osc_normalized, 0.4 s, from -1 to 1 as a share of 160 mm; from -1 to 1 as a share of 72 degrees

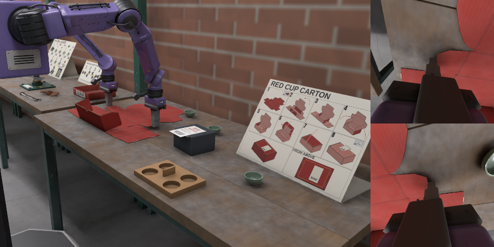R 549 -208 22, 0 -1 -100, -1 -100 1, 0. L 551 207 22, 0 1 -100, -1 -100 -1, 0. Base. Camera -324 -1426 509, 62 72 -31, 76 -65 2

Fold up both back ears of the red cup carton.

[-0.001, 0.117, 0.211, 0.000, 0.000, 0.000, 1.00, 0.000, -0.115, 0.212, 0.000, 0.000, 0.000, 1.00, 0.000, 0.000, 0.000]
